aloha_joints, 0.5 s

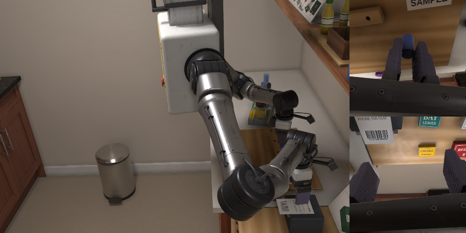R joints -4 72 -25 136 56 -84 51, 280 -351 1067, 0 0 -100, 0 -100 0, 94. L joints 34 16 -67 109 39 -105 47, 365 10 1014, 0 -1 -100, -45 -89 0, 18. Torso joints 643. Base. Camera -105 -1217 1861, 3 87 -49, 99 -8 -8
[0.596, 0.288, -1.166, 1.903, 0.681, -1.832, 0.817, 0.20, -0.069, 1.254, -0.445, 2.377, 0.979, -1.469, 0.896, 1.00, 0.643, 0.000, 0.000, 0.000]

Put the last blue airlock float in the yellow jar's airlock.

[0.584, 0.652, -1.041, 2.094, 0.845, -1.766, 0.709, 0.17, -0.069, 1.252, -0.447, 2.375, 0.976, -1.470, 0.896, 1.00, 0.644, 0.000, 0.000, 0.000]
